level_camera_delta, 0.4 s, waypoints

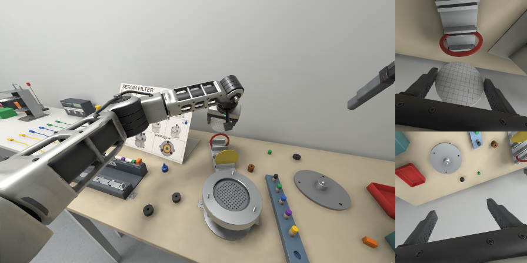R 362 90 231, 21 82 54, -91 -5 42, 97. L 99 271 509, 1 84 55, -97 -12 21, 89. Base. Head 19 32. Camera 406, 0 52 85, 100 0 0

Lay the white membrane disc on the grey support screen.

R500500500 L495488441497584536497 B500500500
